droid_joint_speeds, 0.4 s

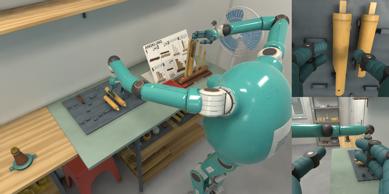R joints 88 94 -81 122 25 41 159, 386 -105 396, 8 100 2, 100 -8 1, 46, tips 0 -32 145, 12 31 147, -12 31 147. L joints 78 42 -52 43 72 -92 -78, 619 326 85, 0 2 -100, 1 100 2, 41, tips 0 30 145, 12 -28 147, -12 -28 147. Torso joints 482. Base. Camera -299 833 961, 59 -47 -66, -64 -77 -2

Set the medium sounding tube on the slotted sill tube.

[0.00, 0.00, 0.00, 0.00, 0.00, 0.00, 0.00, 0.63, 0.000, 0.000, 0.000, 0.000, 0.000, 0.000, 0.000, 0.000, 0.000, -0.08, -0.03, 0.01, -0.04, -0.02, 0.11, -0.01, 0.67, 0.000, 0.000, 0.000, 0.000, 0.000, 0.000, 0.000, 0.000, 0.000, 0.000, 0.000, 0.000, 0.000]
